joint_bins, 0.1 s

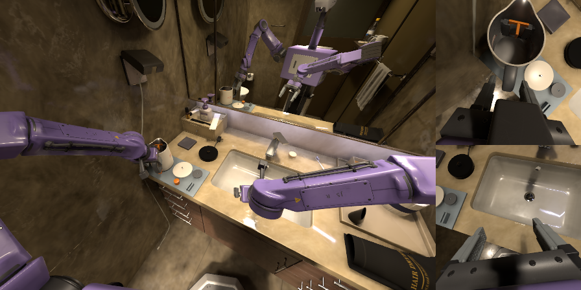R joints 125 33 57 136 45 76 81, 425 -74 972, 54 5 -84, 10 -99 0, 94. L joints 153 36 2 115 -71 -34 70, 531 359 955, 41 10 -91, 25 -97 0, 50. Torso joints 751. Base. Head 7 43. Camera 132 10 1473, 73 9 -68, 12 -99 0

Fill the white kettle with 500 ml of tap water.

128 128 128 128 128 128 128 255 120 127 130 123 123 132 131 135 128 128 128 128 128 128
